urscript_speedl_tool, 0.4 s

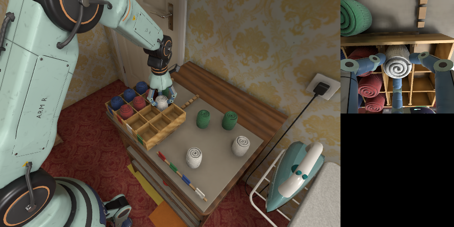R -46 580 562, 0 100 0, 21 0 -98, 47, tips 0 -31 146, 27 16 146, -27 16 146. Base. Camera 684, -1 77 64, 100 1 0

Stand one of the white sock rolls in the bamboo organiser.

speedl(in_tool([0.001, -0.001, 0.017, 0.00, 0.00, 0.00]), a=5)
rq_move(161)
set_thumb([0.000, -0.044, 0.013])
set_index([0.054, 0.030, 0.018])
set_middle([-0.054, 0.031, 0.018])
set_base([0.000, 0.000, 0.000])
